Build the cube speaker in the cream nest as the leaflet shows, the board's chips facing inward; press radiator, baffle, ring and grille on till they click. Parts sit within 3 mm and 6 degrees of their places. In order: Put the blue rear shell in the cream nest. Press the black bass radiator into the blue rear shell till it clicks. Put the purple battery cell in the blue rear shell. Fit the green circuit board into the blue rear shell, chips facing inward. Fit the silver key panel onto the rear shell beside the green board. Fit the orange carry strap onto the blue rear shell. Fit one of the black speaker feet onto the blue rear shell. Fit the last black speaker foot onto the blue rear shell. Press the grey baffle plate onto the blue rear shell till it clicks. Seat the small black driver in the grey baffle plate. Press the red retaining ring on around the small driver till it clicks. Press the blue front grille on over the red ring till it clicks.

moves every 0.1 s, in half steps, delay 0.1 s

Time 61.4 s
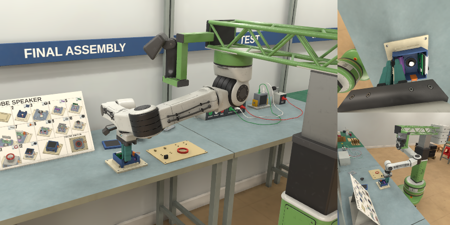C519 R456674602501600499445501584010e481601524

hold
hold
R500502500500500500510
R500502500500500500507
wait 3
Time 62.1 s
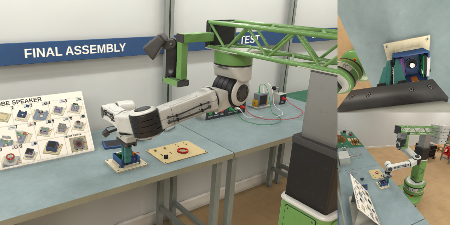C519 R456675602500600499445501584010e481601525

hold
hold
R502484501
R505464503
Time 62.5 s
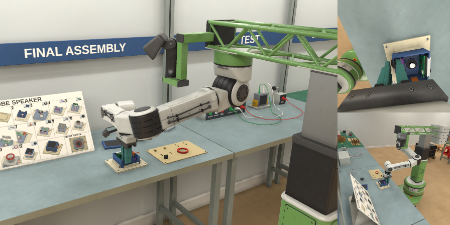C519 R456675602501600499445501584017e481602525

R524456514500500500503
R553462530500502500500
R578478548e483488521
R590494556500504500500
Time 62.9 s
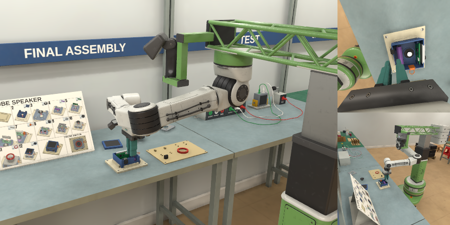C519 R463668606500600500446500584017e480599525

R595502558500504500503
R597504558500504500500
R597504558502504500500
R595506558502504500500
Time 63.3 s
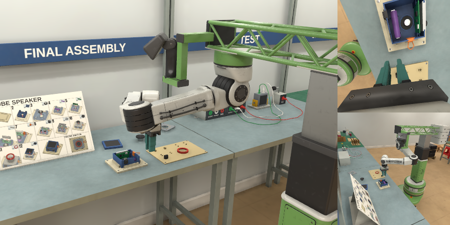C519 R483668618500600500448500585020e475600534

R581512550500504500500
R561522538
R539528523
R519532512e499518519
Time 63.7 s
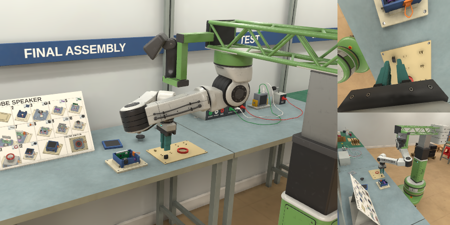C519 R499671627499600500450500586020e470606549

R507526504
R502514500
hold
hold
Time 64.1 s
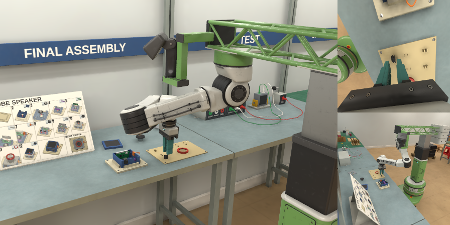C519 R500676628500600500450500586020e470609551

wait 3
R498498500
hold
hold
R500502500
R497510497
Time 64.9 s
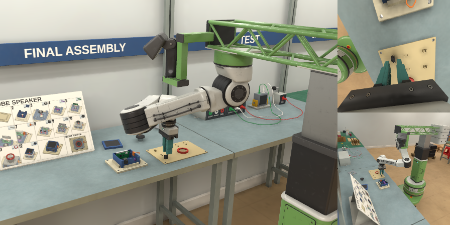C519 R500676628500600500450500587020e470609551

R493518496
R493522496
R498520499500502500500
R502512500
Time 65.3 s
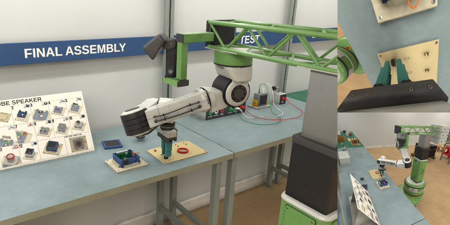C519 R499679627500600500450500587020e471610550

R502506500
R500502500
hold
R500500500500500500487
hold
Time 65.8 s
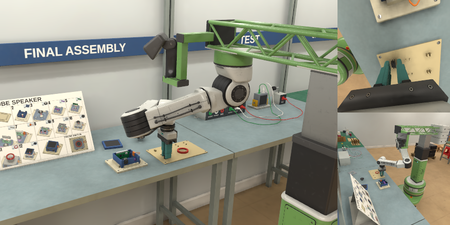C519 R499681627500600500451500587020e471611550

hold
hold
hold
hold
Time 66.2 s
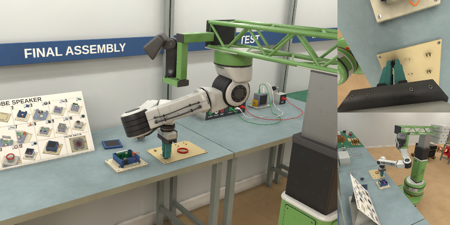C519 R499681627500600500451500587010e471611550

R500494500
R500478500
R493458496
R468450481500498500500
R439454464500496498500
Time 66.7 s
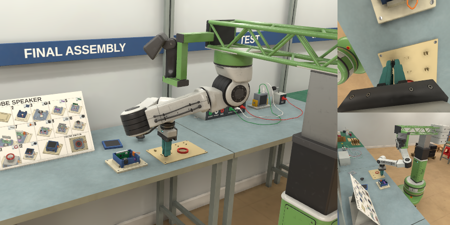C519 R499676627500600500451500587010e471609549

R417462451500494498500
R410470446
R408476445500496502500
R410478446500494502500e524472449
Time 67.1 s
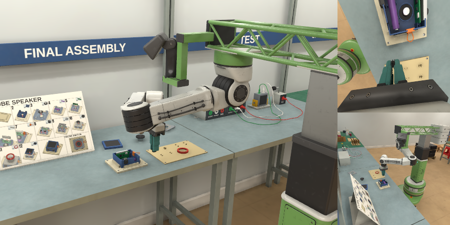C519 R483668618501600500448500585010e474601536

R427488455e518476465
R447502468498498500500
R468516481
R485522491
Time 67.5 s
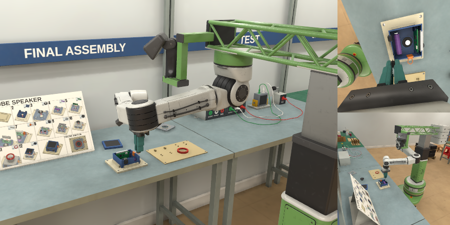C519 R469666610500600500446500584010e478597528

R498518499
R500508500
hold
hold
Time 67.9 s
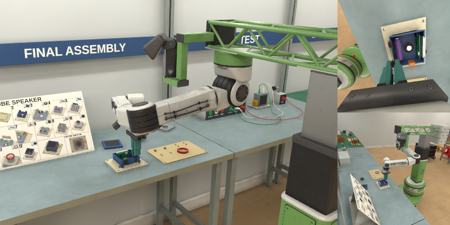C519 R466669608500600499445501584010e478599527

hold
R500504500502498500500
R498510500
R498516499
R500520500
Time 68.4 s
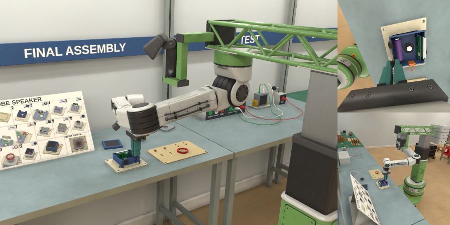C519 R465670608501600500445500583010e479599527

R500522500
R500520500
R500512500
hold
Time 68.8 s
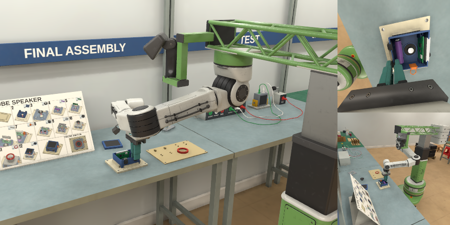C519 R465675608501600500445500583010e479602527

hold
R500500500500500500510
R500500500500500500507
hold
hold
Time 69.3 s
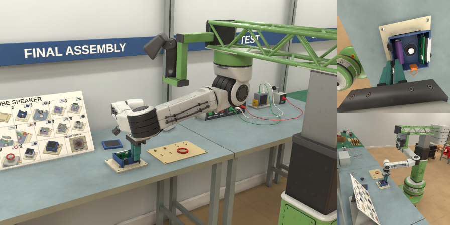C519 R465675608501600500445500583010e479602527

hold
hold
R502496500
R502478501
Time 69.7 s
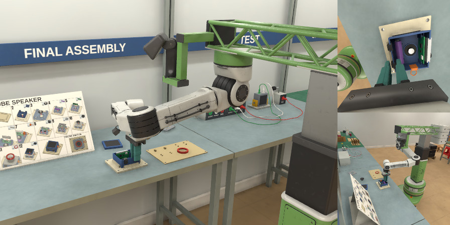C519 R465675608500600500445500583017e479602527

R501458506500500500540
R506448532500498500540
R515450560500494500540
R522470587498492500540e459506576
